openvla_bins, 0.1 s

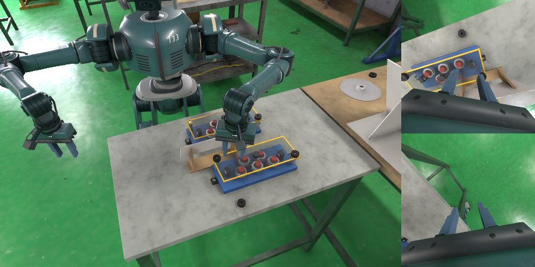R -449 66 881, 4 70 71, -100 0 6, 45. L 104 61 825, 4 68 73, -98 -12 16, 42. Base. Camera 1656, -3 -69 -72

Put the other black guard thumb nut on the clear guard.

128 128 128 128 128 128 103 133 142 122 127 117 118 98 128 128 128
